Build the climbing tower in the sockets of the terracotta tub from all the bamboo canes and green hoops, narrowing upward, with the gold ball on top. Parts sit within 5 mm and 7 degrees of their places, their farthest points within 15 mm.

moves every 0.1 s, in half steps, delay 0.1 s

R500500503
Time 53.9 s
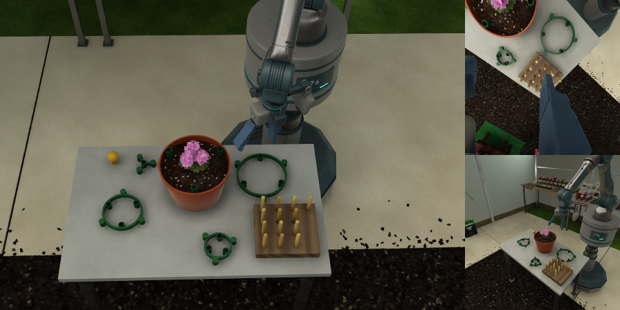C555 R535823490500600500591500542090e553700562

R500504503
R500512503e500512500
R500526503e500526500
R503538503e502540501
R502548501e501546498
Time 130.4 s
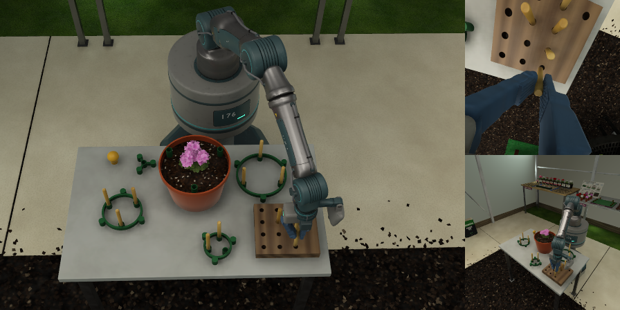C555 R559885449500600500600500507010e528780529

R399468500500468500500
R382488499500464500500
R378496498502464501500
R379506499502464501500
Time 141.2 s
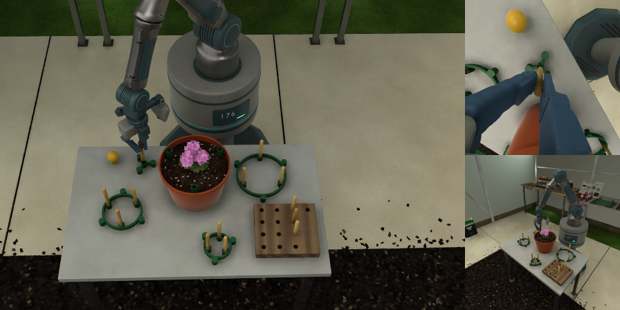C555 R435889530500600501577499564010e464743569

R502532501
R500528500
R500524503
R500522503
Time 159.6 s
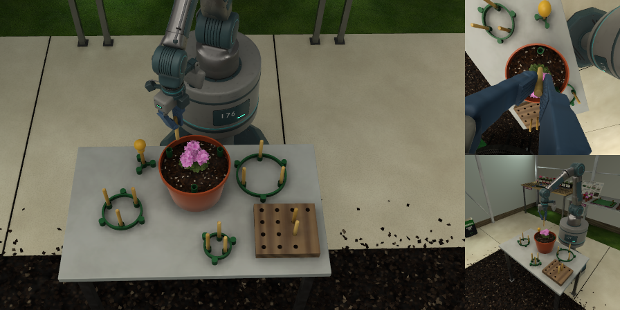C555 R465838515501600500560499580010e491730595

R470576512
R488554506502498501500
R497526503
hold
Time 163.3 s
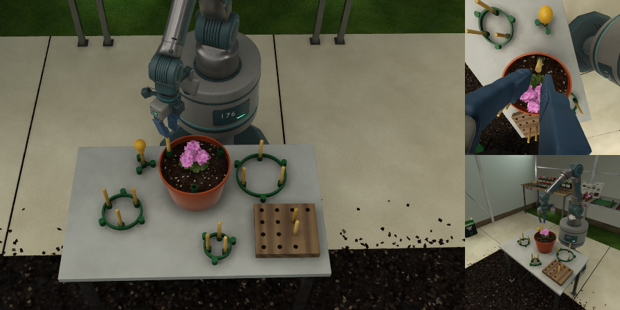C555 R465844515499600500561501579019e490730592

R606516455501518498500
R606528452500518497500
R605536454498518499500
R604540455498518499500
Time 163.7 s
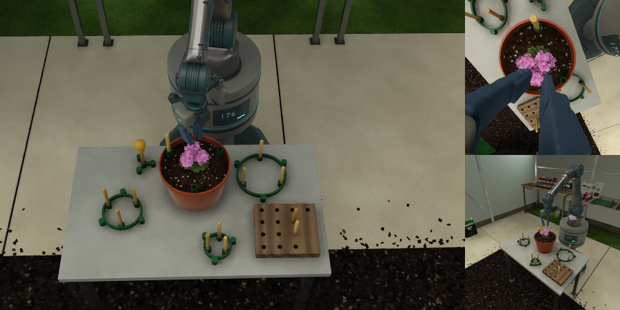C555 R484845506499600501570500571019e493731587

R604542455498518499500
R602544454500518497500
R602546454500518497500
R601548456498518499500
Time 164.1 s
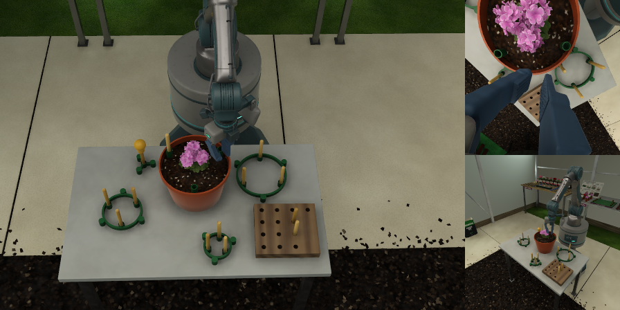C555 R505852497499600501579501562019e499735575

R601548456498518499500
R601550456498518499500
R601550456497518497500
R599552457497518497500
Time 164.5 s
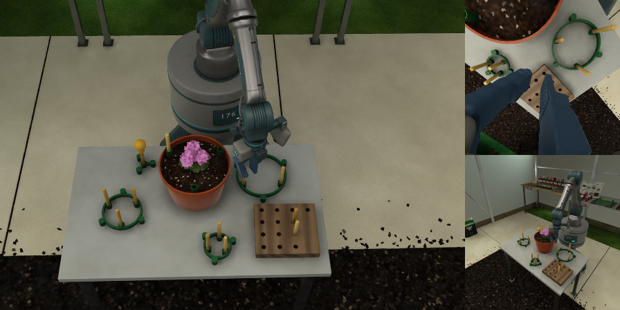C555 R526861488498600501586501551019e508742562

R598552456498518499500
R595556456500518497500
R593558459500518497500
R584558463498518499500
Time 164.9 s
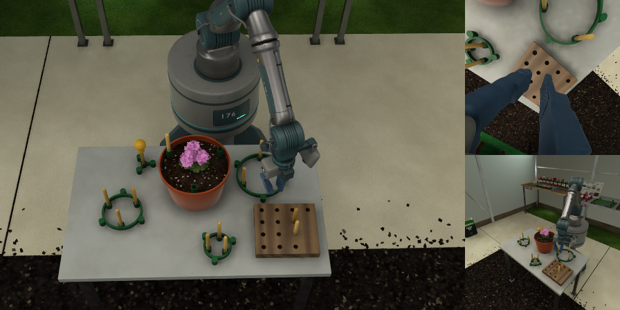C555 R546871479499600501592501540019e519752551

R567554469498514499500
R546548478498510499500
R522532489
R507514498498502499500
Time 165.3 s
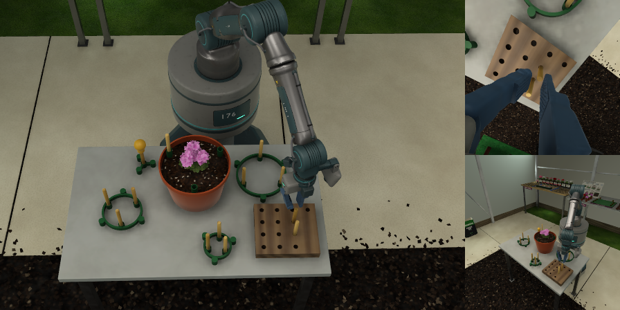C555 R560882472499600501595501530019e528762542

hold
hold
hold
hold
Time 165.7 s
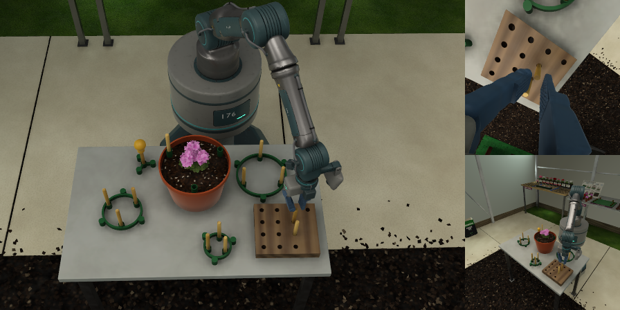C555 R561883472499600500596501529019e529763542

hold
R496502502
hold
R497500500
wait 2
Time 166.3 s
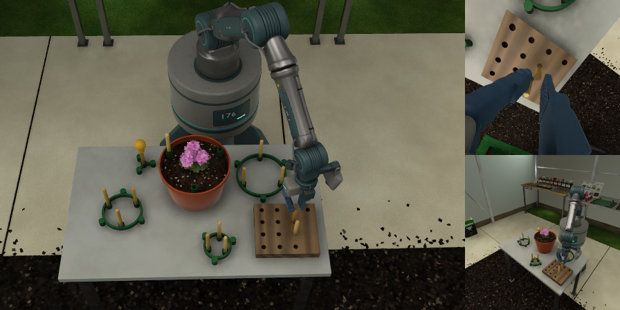C555 R561883472499600500596501529019e528763542

R502524501
R502546501498502499500
R502556501
R499548502
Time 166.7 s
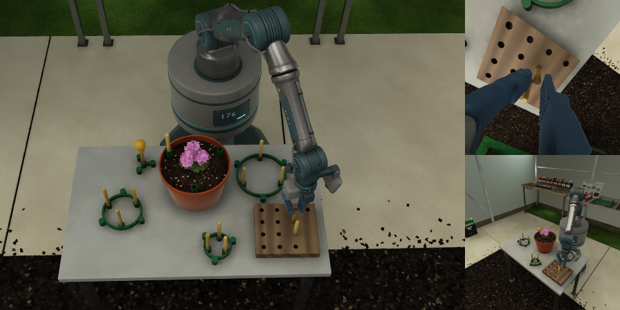C555 R561889472499600500596501529019e529766540

R496536502
R494522501
R496508499
R497504500
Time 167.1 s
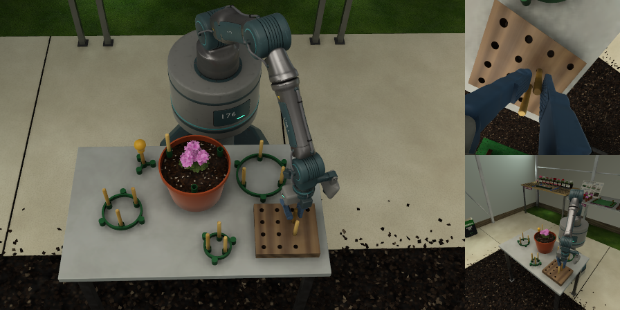C555 R560895472500600500596500528019e530769537

hold
R499502502500500500481
hold
hold
hold
